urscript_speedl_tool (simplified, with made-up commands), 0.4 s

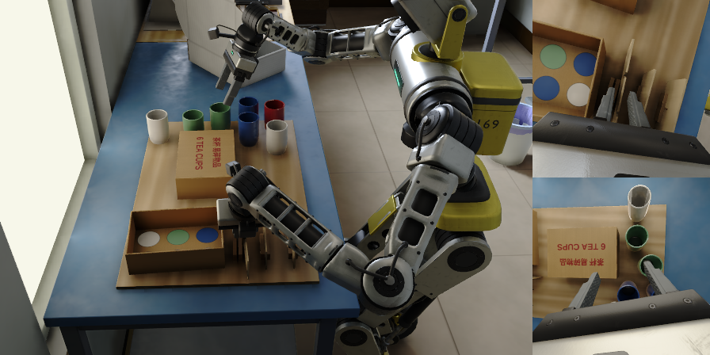R -98 688 1256, -41 91 -12, -28 -1 96, 77. L -35 797 853, -5 91 42, 99 0 11, 24. Base. Camera 860, 1 61 79, 100 -1 0

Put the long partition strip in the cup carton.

right: speedl(in_tool([0.000, 0.000, 0.000, 0.00, 0.00, 0.00]), a=5)
right: rq_move(77)
left: speedl(in_tool([-0.008, 0.000, 0.016, 0.00, 0.00, 0.00]), a=5)
left: rq_move(199)
set_base([0.000, 0.000, 0.000])
